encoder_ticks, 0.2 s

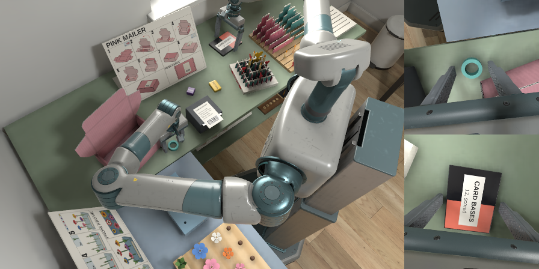R joints 97 79 -122 87 -79 62 -64, 503 -621 17, 5 13 -99, 92 -39 0, 127. L joints 82 20 -103 113 -104 78 67, 482 28 17, -1 0 -100, 47 88 0, 73. Torso joints 685. Base. Camera 162 520 1185, 17 -44 -88, -91 -41 3
3151,2951,664,3039,1144,2749,1323,127,2976,2281,874,3338,866,2940,2813,73,685,0,0,2048

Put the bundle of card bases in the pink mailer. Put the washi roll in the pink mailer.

3149,2951,664,3039,1143,2745,1323,127,2974,2281,873,3337,863,2938,2813,73,685,0,0,2048
